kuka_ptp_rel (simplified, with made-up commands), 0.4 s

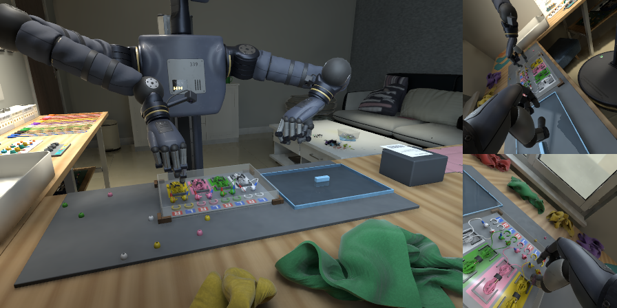R joints 108 36 -124 127 43 -57 101, 474 -85 73, 2 8 -100, 98 18 3, 13, tips 15 26 125, 15 66 126, 6 44 74, -10 41 66, -21 39 60. L joints 56 66 -53 109 108 -75 -52, 440 239 105, 0 0 -100, -2 100 0, 11, tips 17 -28 107, 17 -65 108, 7 -44 74, -10 -40 66, -21 -39 59. Torso joints 551. Base. Camera 1110 -147 324, -91 28 -30, 30 96 -2

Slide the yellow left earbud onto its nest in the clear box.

R: PTP_REL {A1 -0.66, A2 3.90, A3 -0.44, A4 -6.55, A5 9.04, A6 15.03, A7 -13.10}
R: GRIP(10.7)
R: SET_thumb({thumb_x 0.1, thumb_y 2.5, thumb_z 0.0})
R: SET_index({index_x 0.2, index_y 0.1, index_z 0.1})
R: SET_middle({middle_x 1.1, middle_y -0.1, middle_z -0.2})
R: SET_little({little_x -0.2, little_y 1.1, little_z -0.1})
L: PTP_REL {A1 -0.17, A2 0.01, A3 -0.08, A4 0.13, A5 -0.17, A6 0.22, A7 0.00}
L: GRIP(10.7)
SET_torso({t1 1.9})
